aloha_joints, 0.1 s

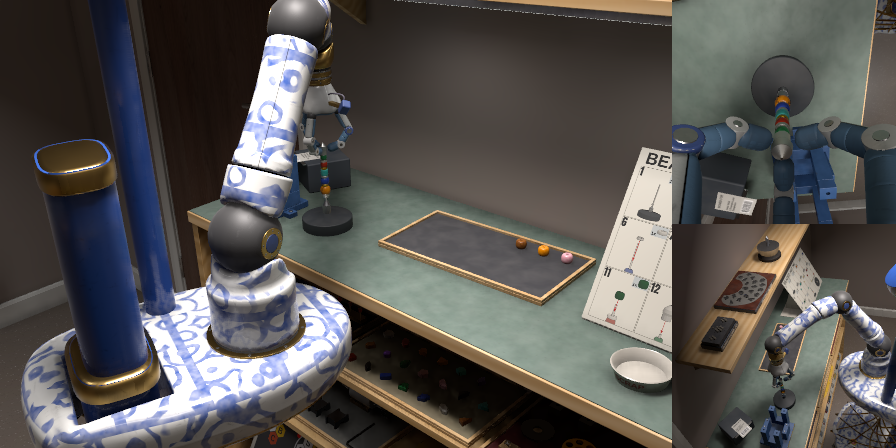R joints -29 29 33 84 -16 72 -97, 363 390 173, 0 0 -100, -95 33 0, 22, tips 0 -20 132, 17 9 132, -16 9 132. Torso joints 552. Base. Camera -231 -987 694, 37 83 -42, 90 -43 -5
[-0.508, 0.501, 0.576, 1.474, -0.279, 1.253, -1.693, 0.16, 0.000, -0.020, 0.132, 0.017, 0.009, 0.132, -0.016, 0.009, 0.132, 0.552, 0.000, 0.000, 0.000]

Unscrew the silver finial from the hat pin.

[-0.570, 0.482, 0.481, 1.475, -0.226, 1.242, -1.262, 0.17, 0.000, -0.020, 0.132, 0.018, 0.010, 0.133, -0.018, 0.010, 0.132, 0.552, 0.000, 0.000, 0.000]
